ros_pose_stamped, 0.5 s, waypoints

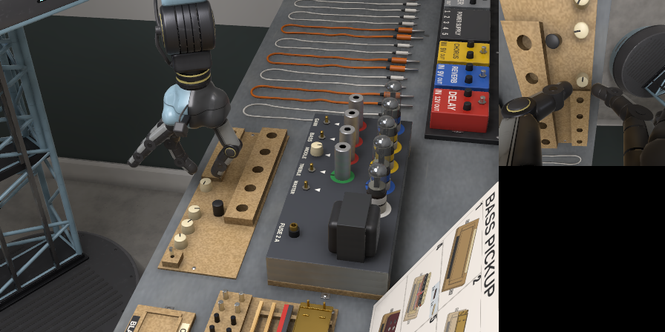R 590 166 48, 0 -1 -100, -86 -51 0, 27, tips 0 -26 176, 30 125 157, 0 24 178, -30 124 157. Camera 1507 -495 867, -62 52 -59, 68 73 -7
pose: {position: {x: 0.5900, y: 0.1664, z: 0.0475}, orientation: {x: 0.870, y: -0.493, z: 0.003, w: 0.004}}
gripper: {position: 0.0268}
thumb: {thumb_x: 0.0000, thumb_y: -0.0260, thumb_z: 0.1758}
index: {index_x: 0.0303, index_y: 0.1246, index_z: 0.1568}
middle: {middle_x: 0.0000, middle_y: 0.0241, middle_z: 0.1777}
ring: {ring_x: -0.0303, ring_y: 0.1243, ring_z: 0.1572}

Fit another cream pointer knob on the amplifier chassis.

pose: {position: {x: 0.5888, y: 0.1660, z: 0.0175}, orientation: {x: 0.871, y: -0.492, z: 0.003, w: 0.004}}
gripper: {position: 0.0227}
thumb: {thumb_x: 0.0000, thumb_y: -0.0225, thumb_z: 0.1758}
index: {index_x: 0.0303, index_y: 0.1247, index_z: 0.1567}
middle: {middle_x: 0.0000, middle_y: 0.0216, middle_z: 0.1777}
ring: {ring_x: -0.0303, ring_y: 0.1240, ring_z: 0.1576}
